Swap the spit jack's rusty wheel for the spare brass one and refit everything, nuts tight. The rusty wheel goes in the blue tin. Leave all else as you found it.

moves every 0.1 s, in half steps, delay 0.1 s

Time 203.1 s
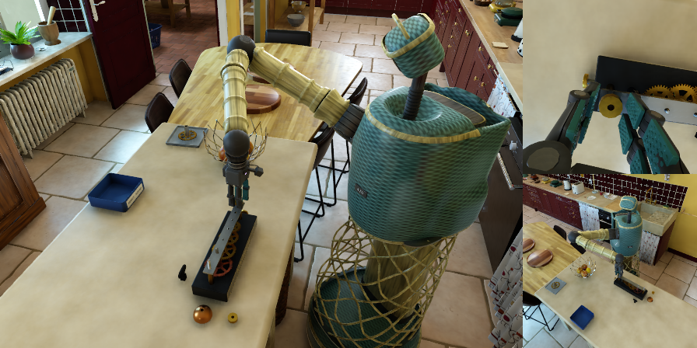C538 R482725504500600500444500417037e484634620

R500500498500602500500
R502500500500602500500
R502498500498604500500
R500498500500604500500
R500500500500602500500
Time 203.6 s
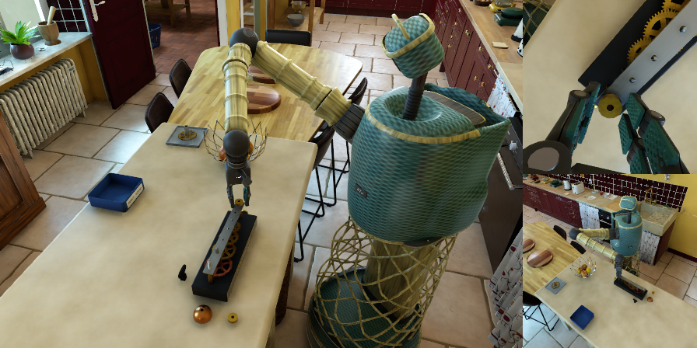C538 R482725504500600500400500502037e487625617

R500500498500602500500
R502500498500604500500e511472487
R502498500500602500500
R500500500500604500500
R500498500500604500500
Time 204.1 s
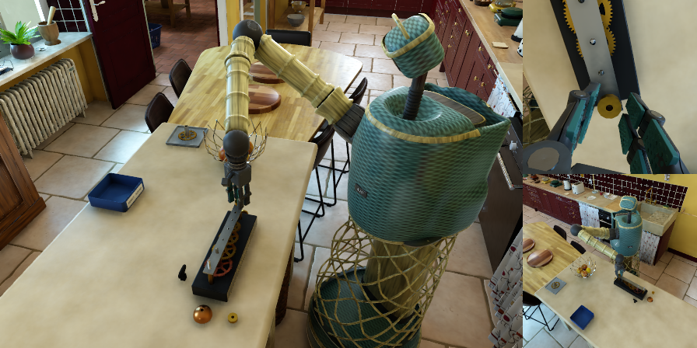C538 R482725504500600500447500585037e491616613

R502500498498604500500
R502500500498608500500
R502500500500608498500
R500498500500608498500
R500498498500610500500
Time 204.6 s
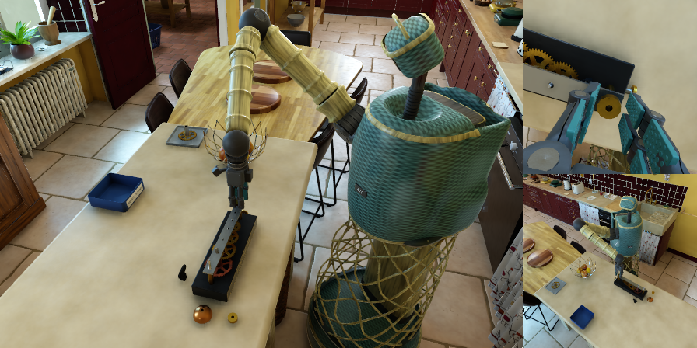C538 R482725504501600499544500590037e498604605

R502500500502602500500
R502500500502562500500
R500498500500520500500
hold
hold
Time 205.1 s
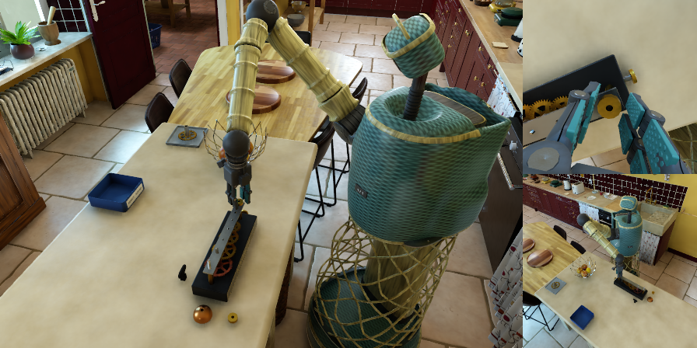C538 R482725504500600500581500558037e503596599

R500500498500492500478
R500500496500478502500
R500500498500444502500
R500500500500410500500
R500500500500394500500
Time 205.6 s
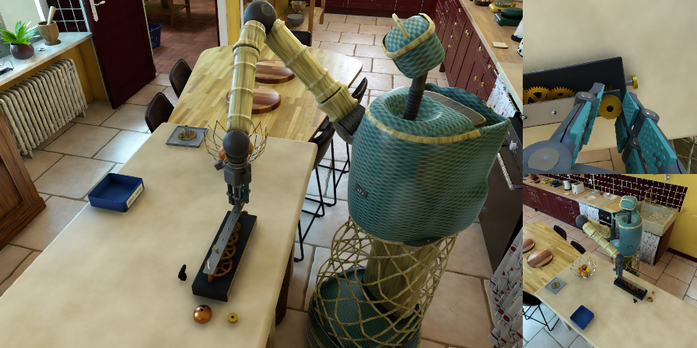C538 R482725504500600500551500586027e499602604

R500500500500392500500
R500500500500392500500
R500500500500394500500
R500500500500394500500
R500500500500394500500
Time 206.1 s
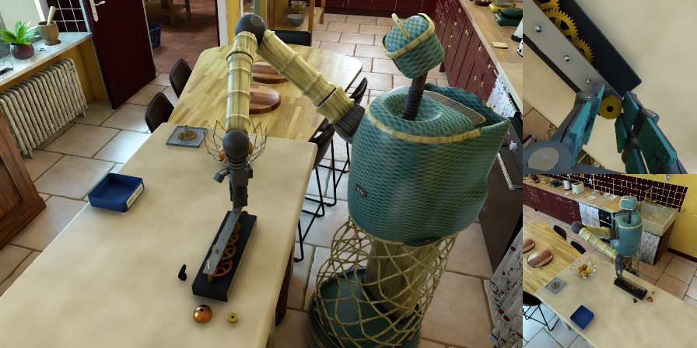C538 R482725504500600500453500588027e492615612

R500500500500394502500
R500500502500398502500
R500500502500398502500
R500500502502398502500
R500500502502398502500e485536511
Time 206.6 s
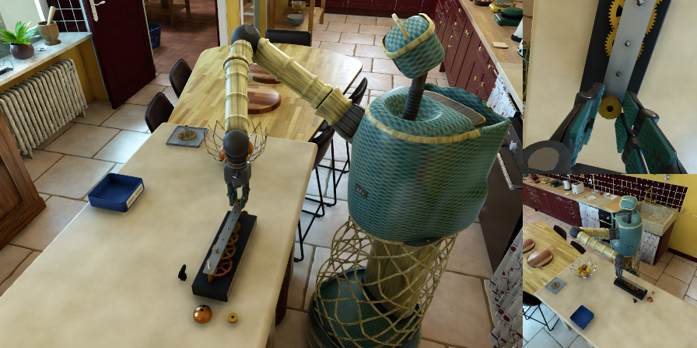C538 R482725504500600500400500509027e487625617

R498500500500398502500
R498500502500398502500
R498500502500398502500
R498500500500398502500
R498500500500398502500
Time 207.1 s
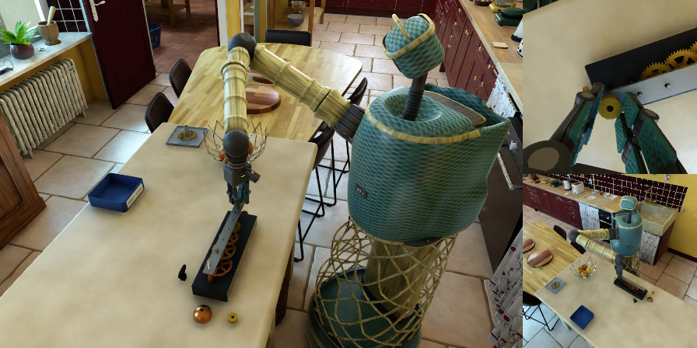C538 R482725504501600500437500422027e484633620

R498498500500398502500
R498498500500396502500
R498498500500398502500
R498498500500398502500
R498498500500398502500
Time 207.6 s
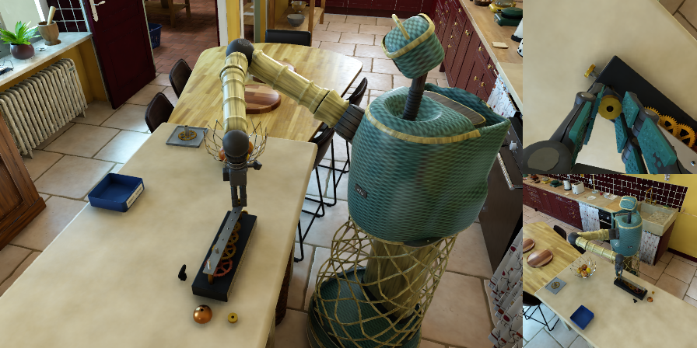C538 R482725504501600500529500404027e482639621

R498498500500398502500e491526507
R500498500500398502500
R500498500500398502500
R500498498500408502500
R500498498500446502500
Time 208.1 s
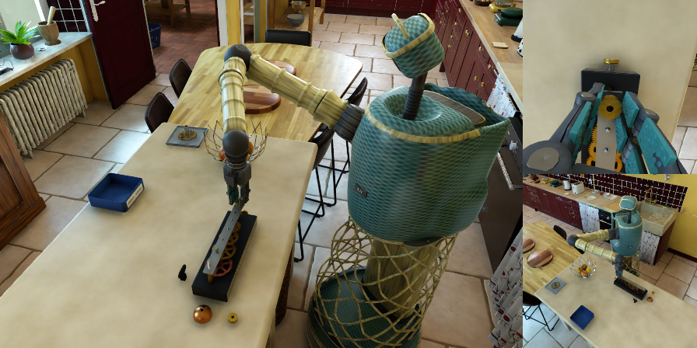C538 R482725504501600500595499468027e480645622

hold
hold
R500498500498508502510
R500498500498544502500
R502498500500584502500
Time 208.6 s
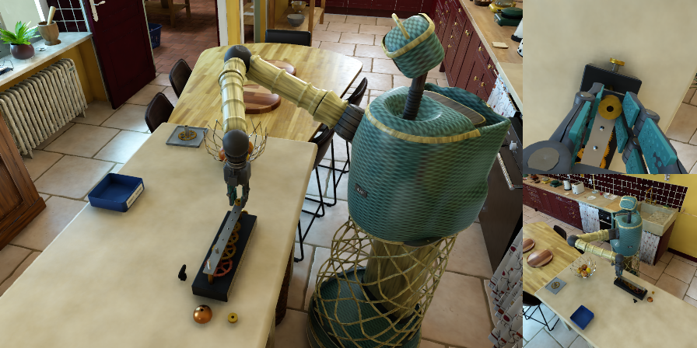C538 R482724504500600499592500462037e480644623

R502500498500600500500
R502502498500604498500
R500500500500604500500
R500500500500602500500e506484495
R502498498500602500500
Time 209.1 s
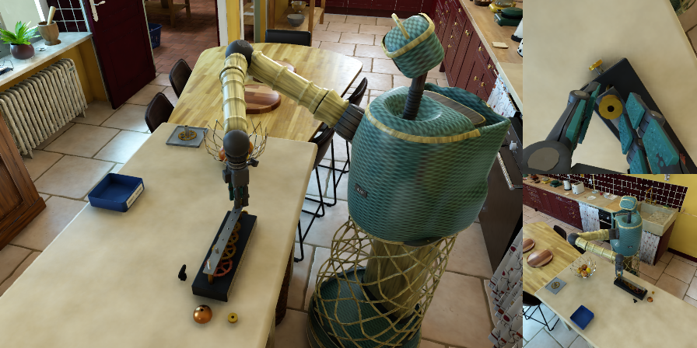C538 R482725504500600500520500402037e482639621

R502498500500604500500
R500498500498604500500
R500500500498604498500
R502500500500604498500
R500500498500604500500e507478491
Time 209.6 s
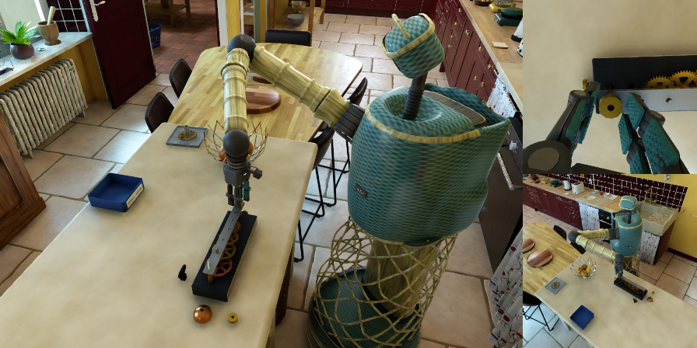C538 R482725504500600500429500430037e484632619

R500500498500604500500
R502498500500602500500
R502500500500604500500
R502500498500604500500
R500498498498602500500
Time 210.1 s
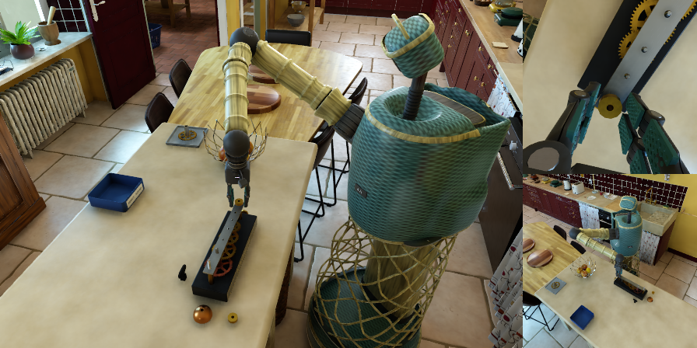C538 R482725504500600500402500522037e487624616

R500498500498602500500
R502500502500604498500
R500500500500602498500
R500498498500604500500e516464481
R502498498500606500500
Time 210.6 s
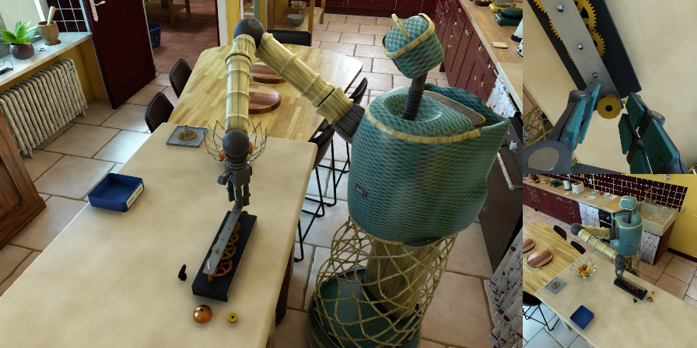C538 R482725504500600500464500593037e492615612

R502500500500608500500
R500500500500608500500
R500498498500606500500
R502498498500608500500
R502500500500602500500
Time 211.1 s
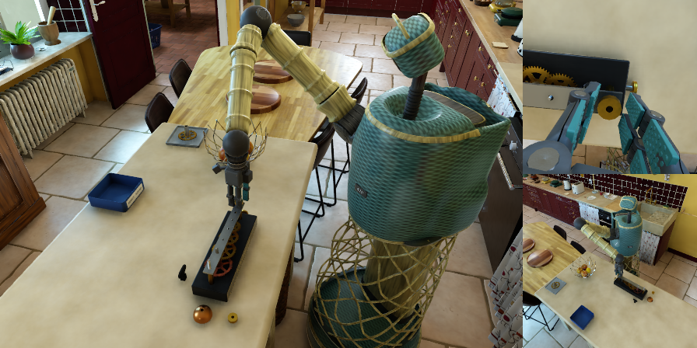C538 R482725504500600500562500578037e500601603

R500500500500562500500
R500498500500520500500
R500500500
hold
hold
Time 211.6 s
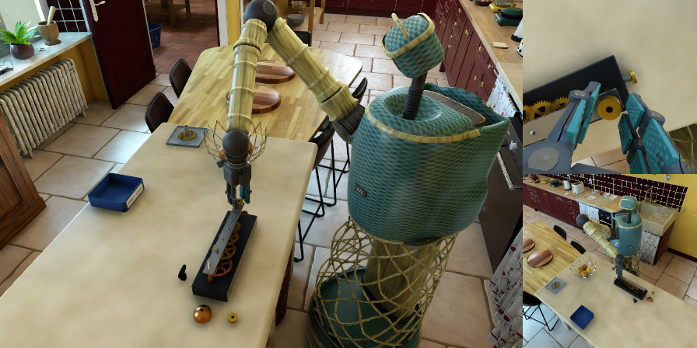C538 R482725504500600500581500558037e503597600

hold
hold
R500498498
R502498498
hold
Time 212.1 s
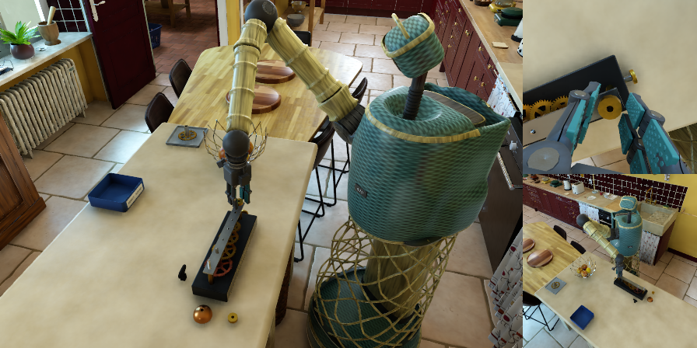C538 R482725504500600500581500558037e503597600

hold
hold
R500500500500492500478
R500500500500478500500
R500500500500444500500
R502500500500410500500
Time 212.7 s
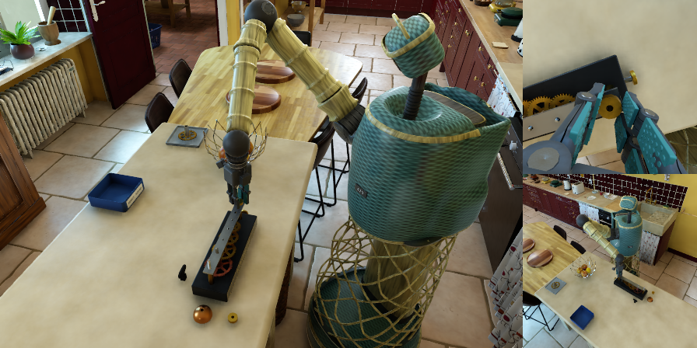C538 R482725504500600500572500569025e500600602

R502500500500396500500
R502500500500394500500
R502500500500394500500
R502500500500394500500
R502500500500394500500
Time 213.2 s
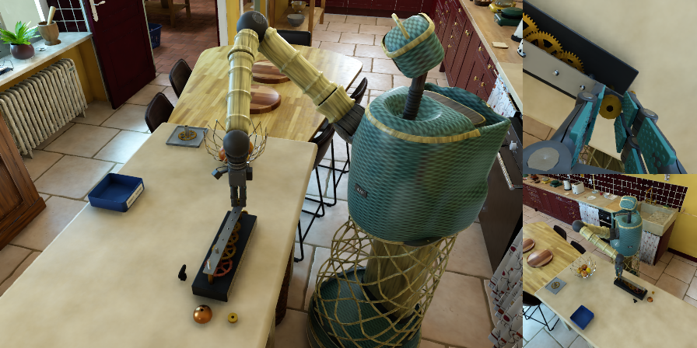C538 R482725504500600500482500598025e493613611

R502500500500392500500
R500500502500396500500e480546524
R500500502500396500500
R500500502500398500500
R500500502500398502500
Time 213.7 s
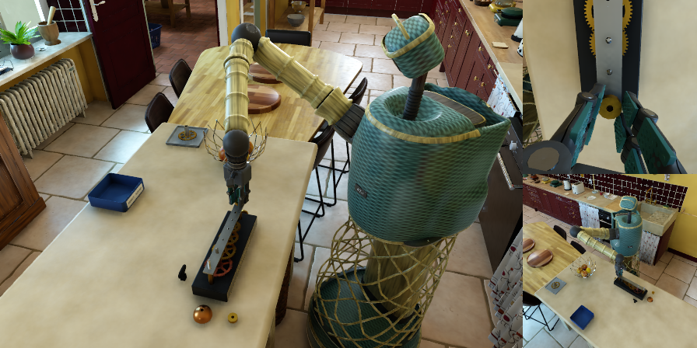C538 R482725504500600500407501537025e487625617

R500500500500398502500
R500498500500398502500
R500498500500398502500
R500500500502398502500
R498500500500398502500e489530509
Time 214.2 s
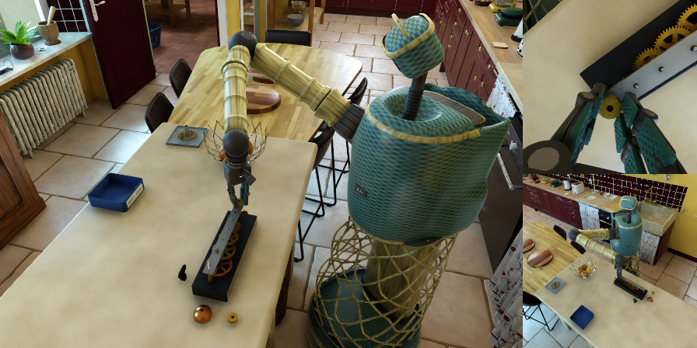C538 R482725504500600500417500444025e484632619

R498500500500400502500
R498500500500398502500
R498498500500398502500
R498498500500398502500
R500500500500398502500
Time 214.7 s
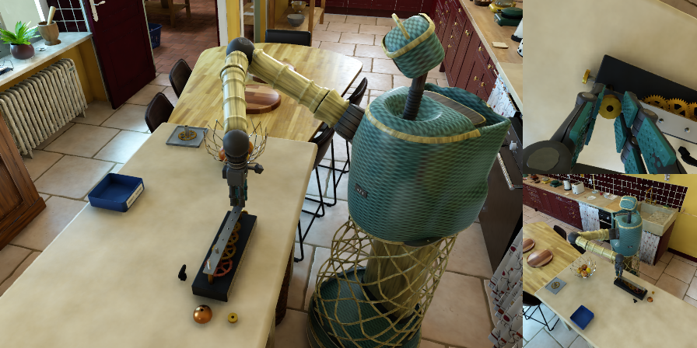C538 R482725504500600500500500400025e482639621

R500500498500398502500e490524503
R500500498500398502500
R500500498500398502500
R500500498500398502500
R500500498500408502500
